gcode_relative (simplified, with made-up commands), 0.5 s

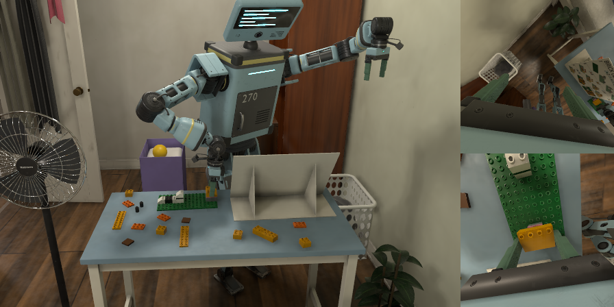R 224 -387 54, -7 -11 -99, -83 55 0, 63. L 530 281 513, 0 0 -100, 0 -100 0, 110. Base. Camera 1421 -1270 828, -71 59 -38, 64 77 0

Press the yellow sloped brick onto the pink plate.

T1 G91 G1 X0.2 Y0.0 Z-8.9 A0.0 B0.0 C0.0 S52.9
